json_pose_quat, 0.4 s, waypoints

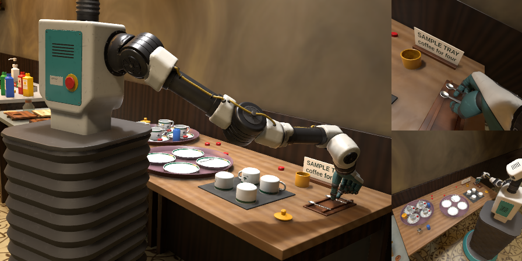R 464 -650 830, 9 25 -97, 94 -34 0, 5, tips 15 33 124, 15 61 125, 7 44 74, -10 40 66, -22 39 59. Base. Camera -923 -901 1320, 85 48 -22, 50 -86 5
{"arm": {"position": [0.464, -0.650, 0.830], "rotation": [0.077, -0.811, -0.570, -0.107], "gripper": 0.005, "thumb": [0.015, 0.033, 0.124], "index": [0.015, 0.061, 0.125], "middle": [0.007, 0.044, 0.074], "ring": [-0.010, 0.040, 0.066], "little": [-0.022, 0.039, 0.059]}, "base": [0.000, 0.000, 0.000]}

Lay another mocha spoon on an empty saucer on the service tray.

{"arm": {"position": [0.464, -0.649, 0.820], "rotation": [0.074, -0.812, -0.570, -0.106], "gripper": 0.000, "thumb": [0.015, 0.038, 0.124], "index": [0.016, 0.054, 0.125], "middle": [0.006, 0.043, 0.073]}, "base": [-0.001, 0.000, 0.000]}
